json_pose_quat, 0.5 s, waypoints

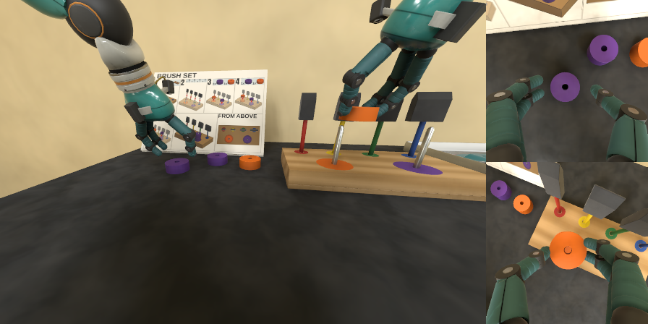R 488 -204 152, 44 15 -88, 32 -95 0, 48, tips 0 -32 145, 12 33 147, -12 32 146. L 563 161 55, 44 -12 -89, -30 -95 -2, 72, tips 0 45 145, 12 -44 147, -12 -44 147. Base. Head 0 20. Camera 193 0 158, 94 0 -34, 0 -100 0
{"right": {"position": [0.488, -0.204, 0.152], "rotation": [0.037, -0.958, -0.157, -0.237], "gripper": 0.048, "thumb": [0.000, -0.032, 0.145], "index": [0.012, 0.033, 0.147], "middle": [-0.012, 0.032, 0.146]}, "left": {"position": [0.563, 0.161, 0.055], "rotation": [0.027, 0.961, -0.148, 0.234], "gripper": 0.072, "thumb": [0.000, 0.045, 0.145], "index": [0.012, -0.044, 0.147], "middle": [-0.012, -0.044, 0.147]}, "base": [0.000, 0.000, 0.000], "head": [0.001, 0.350]}

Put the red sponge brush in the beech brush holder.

{"right": {"position": [0.501, -0.187, 0.142], "rotation": [0.038, -0.958, -0.160, -0.237], "gripper": 0.033, "thumb": [0.000, -0.015, 0.141], "index": [0.012, 0.018, 0.144], "middle": [-0.012, 0.018, 0.143]}, "left": {"position": [0.563, 0.162, 0.029], "rotation": [0.025, 0.960, -0.151, 0.233], "gripper": 0.073}}
